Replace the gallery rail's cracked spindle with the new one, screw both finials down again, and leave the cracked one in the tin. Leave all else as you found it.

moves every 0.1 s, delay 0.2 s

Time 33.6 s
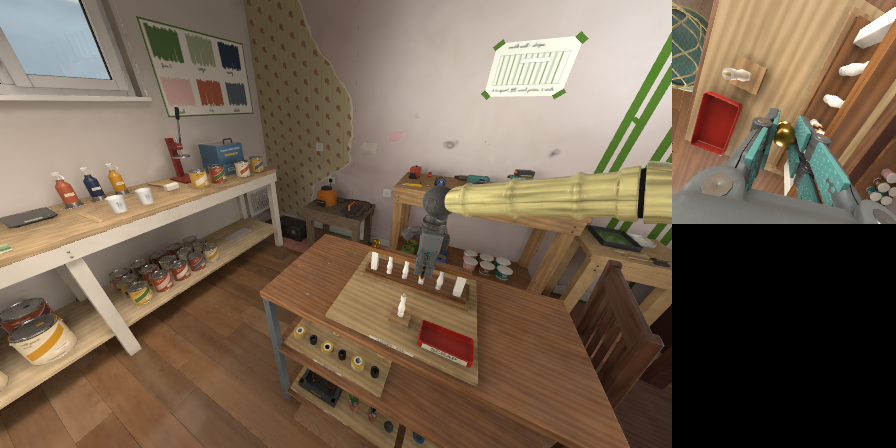C528 R564620391500600500550500587022e630520298

R450525498500542500500e458489524
R451528497500537501500
R453530497500529501500
R460531497500519500500
R468529497500510500500e473509519
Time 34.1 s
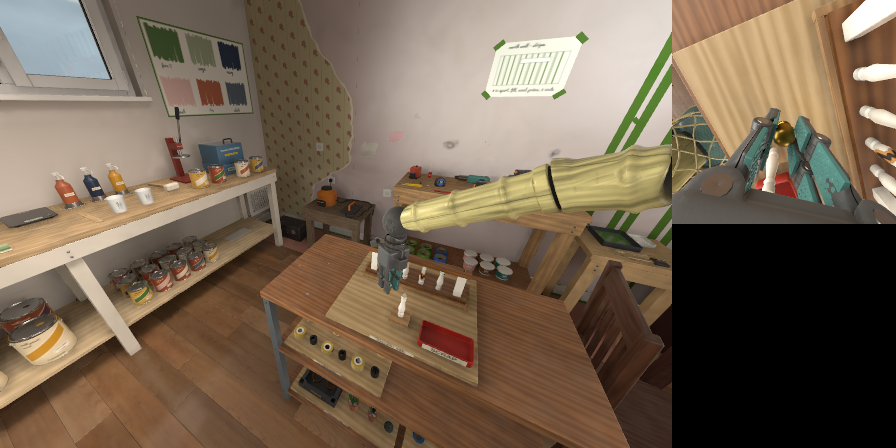C528 R538635389500600500594500534022e606515311

R481523498500504501500
R491517500
R497510500
R498505500
hold
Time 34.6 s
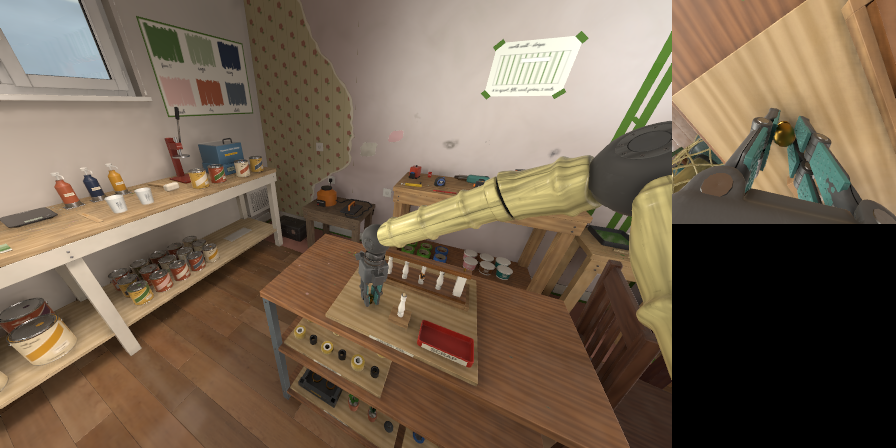C528 R528647389500600500597500524022e598519318

hold
hold
R501500500
R501500499
R502500499
hold
